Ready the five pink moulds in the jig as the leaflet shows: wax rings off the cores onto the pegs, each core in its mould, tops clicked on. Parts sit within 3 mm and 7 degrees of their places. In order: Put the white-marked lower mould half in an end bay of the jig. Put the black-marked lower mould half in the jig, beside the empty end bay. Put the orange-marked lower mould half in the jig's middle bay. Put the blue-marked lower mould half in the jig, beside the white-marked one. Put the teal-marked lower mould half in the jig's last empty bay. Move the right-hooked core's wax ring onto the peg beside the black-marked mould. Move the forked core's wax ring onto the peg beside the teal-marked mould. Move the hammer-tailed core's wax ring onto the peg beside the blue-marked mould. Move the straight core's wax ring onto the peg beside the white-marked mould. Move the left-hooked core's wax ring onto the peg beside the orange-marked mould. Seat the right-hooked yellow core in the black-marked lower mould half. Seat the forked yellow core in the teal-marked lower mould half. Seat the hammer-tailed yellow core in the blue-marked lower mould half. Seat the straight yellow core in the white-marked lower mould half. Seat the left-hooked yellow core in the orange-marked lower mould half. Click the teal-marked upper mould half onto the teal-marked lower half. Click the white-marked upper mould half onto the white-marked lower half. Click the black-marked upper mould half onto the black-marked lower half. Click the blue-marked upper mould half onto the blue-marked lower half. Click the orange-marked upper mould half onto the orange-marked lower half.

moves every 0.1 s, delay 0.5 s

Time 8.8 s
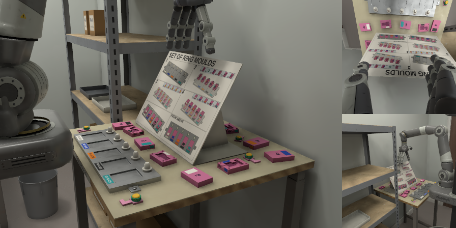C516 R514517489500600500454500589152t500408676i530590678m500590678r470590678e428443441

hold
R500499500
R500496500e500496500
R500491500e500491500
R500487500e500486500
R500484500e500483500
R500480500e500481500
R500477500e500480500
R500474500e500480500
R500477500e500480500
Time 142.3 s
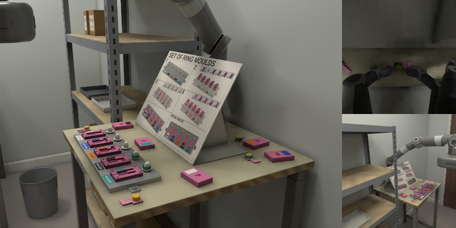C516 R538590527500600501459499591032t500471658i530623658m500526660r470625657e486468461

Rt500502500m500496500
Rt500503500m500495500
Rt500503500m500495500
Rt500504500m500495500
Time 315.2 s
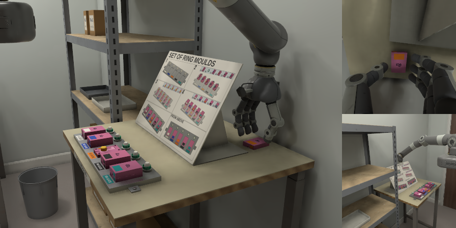C516 R565583479498600503448497585056t500459676i530539678m500539678r470539678e491464437

R500511500
R500508500
R500504500
R500502500
hold
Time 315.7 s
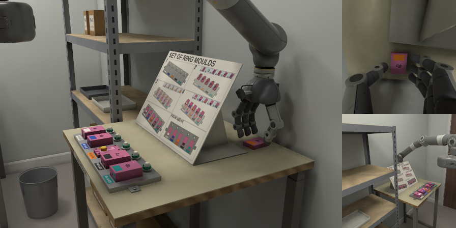C516 R565585479498600503448497585056t500459676i530539678m500539678r470539678e491466437

hold
Rt500504500i500495500m500495500r500496500
hold
Rt500504500i500495500m500495500r500496500
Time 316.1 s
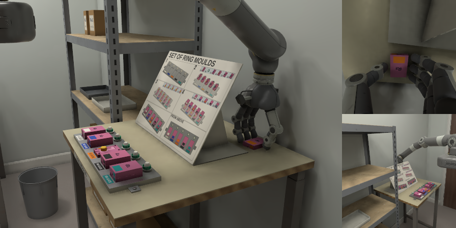C516 R565588479498600503448497585056t500459675i530539678m500539678r470539678e491469438

Rt500504500i500495500m500495500r500496500
Rt500504500i500495500m500495500r500496500
Rt500504500i500495500m500495500r500496500
Rt500504500i500495500m500495500r500496500
Rt500499500i500495500m500500499r500496500
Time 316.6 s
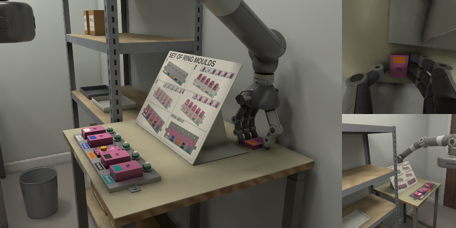C516 R565588479498600502448497585051t500461676i530535678m500535678r470536678e491468438

Rt500501500i500499500m500499500r500501500
Rt500510498i500496499m500495499r500497500
Rt500521494i500491497m500489497r500492498
Rt500528491i500486496m500486496r500486497
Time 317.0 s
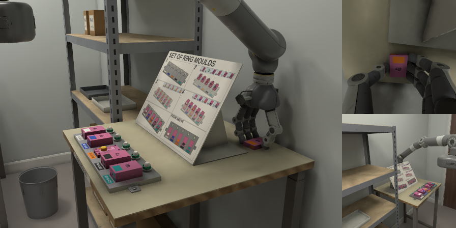C516 R565588479498600502448497585043t500463676i530529678m500530678r470531678e491468438

R500496499i500486496m500486496r500487496
R500488498t500526491i500485495m500485496r500486496e500491490
R501480490501499500500
R503477476501497500500
R501479461502497501500
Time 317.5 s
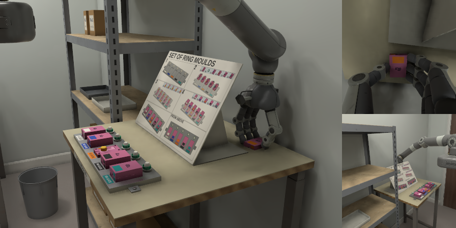C516 R565588479498600502448497585039t500466675i530528678m500529678r470530678e491468438

R494484449502498502500
R487487442503498501500
R481488442504499500500
R474487445504500501500
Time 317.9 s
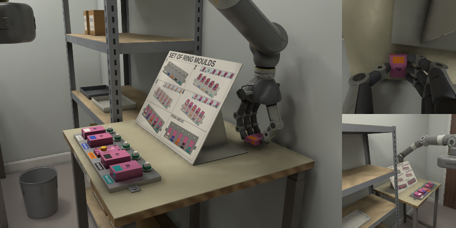C516 R565581474498600503446496584038t500467675i530527678m500528678r470529678e492462431

R467487449504501501500
R461487455504501500500
R455487461504501500500e472470453
R449487471503502501500e470469460
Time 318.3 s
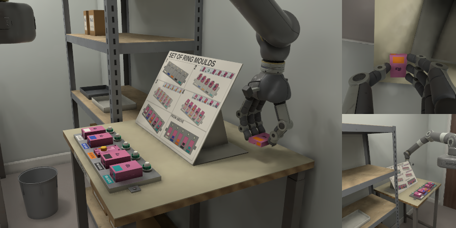C516 R560575450498600508444492582038t500467675i530527678m500528678r470529678e489449410

R444489483502502501500
R441492496501502501500
R440496508500502501500
R441499517498502502500
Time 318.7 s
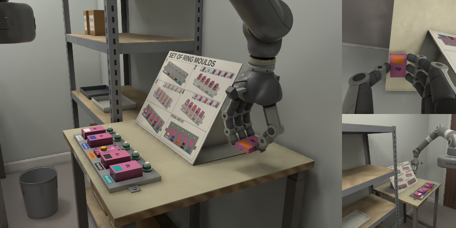C516 R543569430498599514445488582038t500467675i530527678m500528678r470529678e478435388

R443502524497502502500
R447503527496502502500
R451504526496502502500
R456504525496501501500e506484548
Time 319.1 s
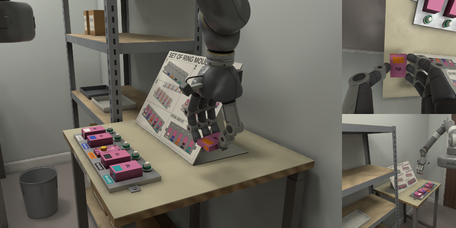C516 R517565427499599516448486584038t500467675i530527678m500528678r470529678e467420381

R463504521497501501500e504490540
R468503518497501501500e503494534
R469503516497501501500e503496532
R470504516498502501500e504499527
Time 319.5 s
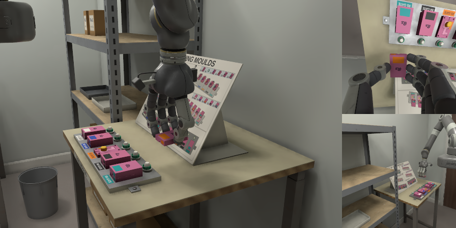C516 R493567438498599511451490586038t500467675i530527678m500528678r470529678e468408399

R470505516498502500500e506504514
R471505516498501500500e507509504
R472505515498501500500
R468507515499501500500
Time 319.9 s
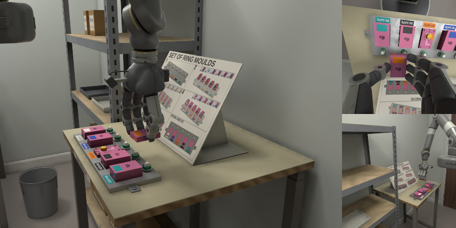C516 R478568446497600506452493587038t500467675i530527678m500528678r470529678e469404416

R464510516500501500500
R472512512500501499500
R485514506501501499500
R494512502
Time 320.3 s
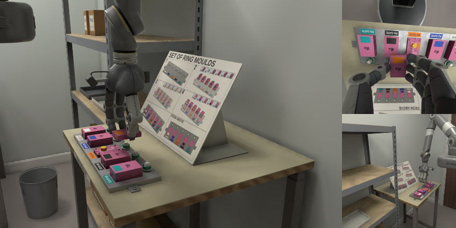C516 R465570453497600503454496589038t500467675i530527678m500528678r470529678e473408420

R498508501
R500504500
hold
hold
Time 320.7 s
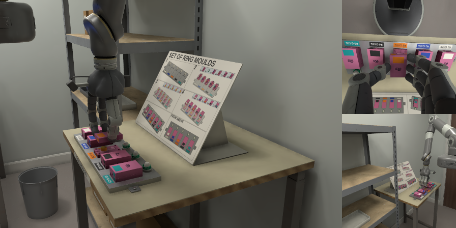C516 R453576459498600503455497589038t500467675i530527678m500528678r470529678e480419418

R499503500500502500500
R499506500500503500500
R500508501500502500500
R500508500
